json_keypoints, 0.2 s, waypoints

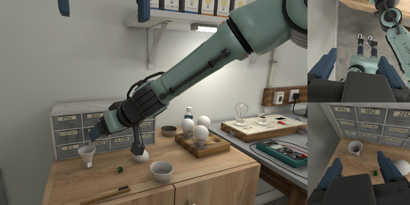R 569 148 162, 74 35 -58, 43 -90 0, 80. L 322 167 442, 0 0 -100, 0 -100 0, 94. Camera 46 206 380, 90 -36 -25, -36 -93 1
{"right": {"points": [480.1, 106.5, 231.7, 547.3, 193.4, 162.3, 590.2, 103.1, 162.6]}, "left": {"points": [322.1, 166.6, 561.9, 322.5, 109.6, 441.9, 322.5, 223.6, 442.0]}}

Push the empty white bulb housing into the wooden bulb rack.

{"right": {"points": [536.2, 142.8, 167.4, 605.7, 238.0, 112.4, 653.8, 150.3, 112.4]}, "left": {"points": [322.0, 166.6, 562.1, 322.0, 109.6, 442.1, 322.1, 223.6, 442.1]}}
